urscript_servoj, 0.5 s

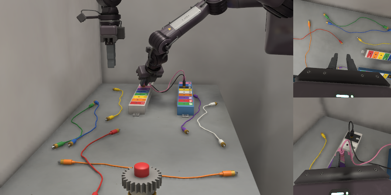R joints 90 -4 -136 52 -62 -18 -165, 689 -148 58, 55 -46 -70, -64 -77 1, 13. L joints 122 38 -130 78 -77 28 149, 568 315 240, 0 0 -100, 42 -91 0, 27. Torso joints 793. Base. Camera -12 1230 437, 43 -86 -28, -90 -44 -1
servoj([1.5668, -0.0780, -2.3820, 0.9135, -1.0866, -0.3197, -2.8756]) # right
rq_move(225) # right
servoj([2.1373, 0.6705, -2.2727, 1.3556, -1.3426, 0.4920, 2.5934]) # left
rq_move(192) # left
set_torso([0.793])
set_base([0.000, 0.000, 0.0000])

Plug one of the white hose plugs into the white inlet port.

servoj([1.5645, -0.0801, -2.3833, 0.9100, -1.0870, -0.3205, -2.8761]) # right
rq_move(193) # right
servoj([2.1353, 0.6691, -2.2731, 1.3536, -1.3416, 0.4924, 2.5932]) # left
set_base([0.000, 0.000, -0.0005])
